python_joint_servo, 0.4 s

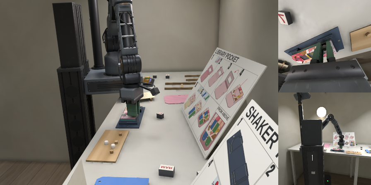R joints 81 35 119 0 25 -56, 124 -385 47, 0 0 -100, -42 -91 0, 13. Torso joints 525. Base. Camera 120 -1320 401, 3 96 -28, 100 -5 -5
arm.servo_j([1.407, 0.618, 2.075, 0.007, 0.445, -0.976])
arm.gripper.move(0.013)
torso.move(0.525)
base.move(0.000, 0.000, 0.000)

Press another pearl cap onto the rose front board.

arm.servo_j([1.408, 0.648, 2.069, 0.007, 0.421, -0.977])
arm.gripper.move(0.000)
